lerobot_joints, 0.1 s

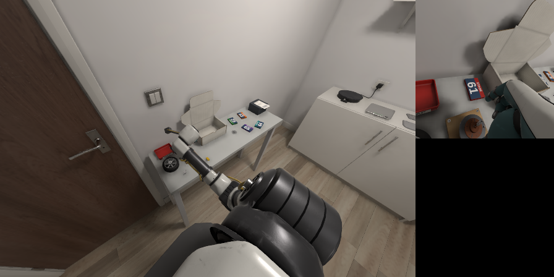R joints 13 18 99 -7 -81 60, 501 -395 108, 18 11 -98, 56 -83 0, 55, tips 15 -1 126, 15 95 126, 7 43 74, -10 40 66, -21 39 60. Torso joints 403. Base. Head -48 45. Camera 50 -65 708, 47 -53 -71, -75 -67 1
{"j1.pos": 12.6, "j2.pos": 18.2, "j3.pos": 98.6, "j4.pos": -6.9, "j5.pos": -80.5, "j6.pos": 60.1, "grip.pos": 58, "thumb_x.pos": 15.1, "thumb_y.pos": -1.1, "thumb_z.pos": 125.8, "index_x.pos": 14.8, "index_y.pos": 95.1, "index_z.pos": 126.2, "middle_x.pos": 6.6, "middle_y.pos": 43.2, "middle_z.pos": 74.1, "ring_x.pos": -9.9, "ring_y.pos": 39.9, "ring_z.pos": 65.8, "little_x.pos": -21.1, "little_y.pos": 39.3, "little_z.pos": 59.7, "t1.pos": 402.6, "forward.pos": 0.0, "left.pos": 0.0, "turn_left.pos": 0.0, "pan.pos": -48.3, "tilt.pos": 44.5}

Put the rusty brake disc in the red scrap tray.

{"j1.pos": 12.6, "j2.pos": 18.2, "j3.pos": 98.6, "j4.pos": -6.9, "j5.pos": -80.5, "j6.pos": 60.1, "grip.pos": 74, "thumb_x.pos": 15.6, "thumb_y.pos": -12.1, "thumb_z.pos": 122.4, "index_x.pos": 15.3, "index_y.pos": 105.6, "index_z.pos": 123.4, "middle_x.pos": 6.6, "middle_y.pos": 43.2, "middle_z.pos": 74.2, "ring_x.pos": -9.9, "ring_y.pos": 39.9, "ring_z.pos": 65.5, "little_x.pos": -20.8, "little_y.pos": 39.3, "little_z.pos": 59.7, "t1.pos": 402.6, "forward.pos": -0.1, "left.pos": 0.1, "turn_left.pos": 0.0, "pan.pos": -48.2, "tilt.pos": 44.5}
